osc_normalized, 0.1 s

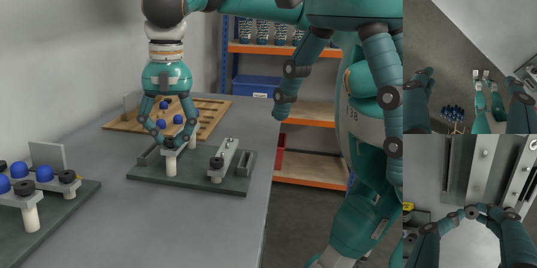R 541 -122 943, -1 0 -100, -90 44 1, 17, tips 0 -16 144, 12 18 146, -12 18 146. L 508 231 1076, 0 0 -100, 0 -100 0, 126, tips 0 75 145, 12 -74 147, -12 -74 147. Base. Camera 736 435 1180, -40 -84 -36, -91 42 2

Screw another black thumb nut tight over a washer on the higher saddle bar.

[0.000, 0.004, -0.001, -0.006, -0.002, -0.334, 0.96, 0.000, 0.000, 0.000, 0.000, 0.000, 0.000, 0.000, 0.000, 0.000, 0.000, 0.000, 0.000, 0.000, 0.000, 0.000, -1.00, 0.000, 0.000, 0.000, 0.000, 0.000, 0.000, 0.000, 0.000, 0.000, 0.000, 0.000, 0.000]
